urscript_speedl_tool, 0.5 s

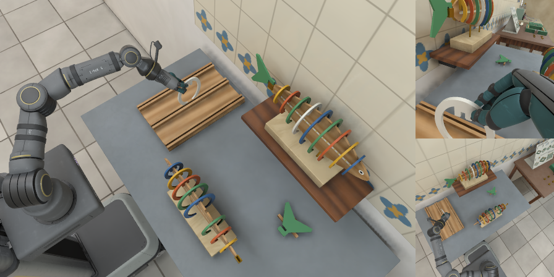R -93 909 653, 48 80 36, 60 0 -80, 2, tips 13 31 104, 18 45 106, 4 47 105. Base. Camera 1145, -1 90 43, 100 1 0

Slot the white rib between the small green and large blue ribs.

speedl(in_tool([-0.012, 0.185, -0.153, 0.00, 0.00, 0.00]), a=5)
rq_move(255)
set_thumb([0.000, 0.000, 0.000])
set_index([0.000, 0.000, 0.000])
set_middle([0.000, 0.000, 0.000])
set_base([0.000, 0.000, 0.000])
